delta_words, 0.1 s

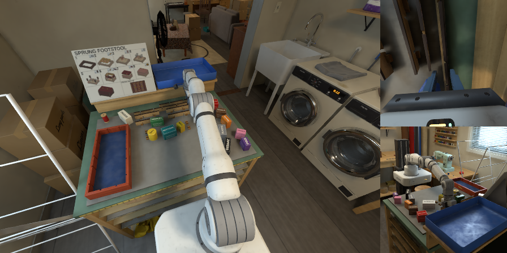R -14 672 895, -3 98 20, -30 -20 93, 32. Base. Camera 715, 0 73 68, 100 0 0

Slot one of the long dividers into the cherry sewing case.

R right 0 close 32 B500500500
